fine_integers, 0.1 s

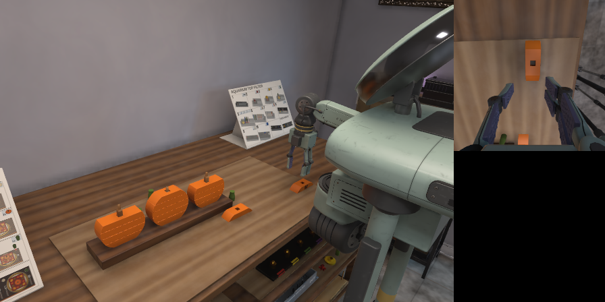R 540 -306 104, 0 1 -100, -100 3 0, 58. Base. Camera -35 686 654, 63 -66 -41, -71 -71 6
54048,-30588,10407,-21854,22515,68,5837,0,0,0

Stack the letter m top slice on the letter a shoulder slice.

53272,-33857,7565,-21877,22551,-11,5840,-3,-4,0
